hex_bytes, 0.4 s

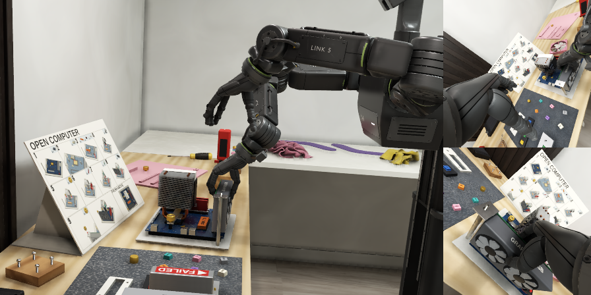R 31 395 1290, 1 100 4, -100 1 1, 29, tips 14 20 104, 15 62 105, 2 61 105, -11 60 102, -23 72 93. L 36 163 1061, 0 100 0, 85 0 -53, 81, tips 13 10 103, 18 -89 104, 3 -90 105, -11 -90 102, -24 -88 86. Base. Camera 513, 1 20 98, 100 -6 0

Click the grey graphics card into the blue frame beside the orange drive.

8017F687D800800800D378008008008008008008008008008008008008008008008038057FD800800800000800800800800800800800800800800800800800800800800800800
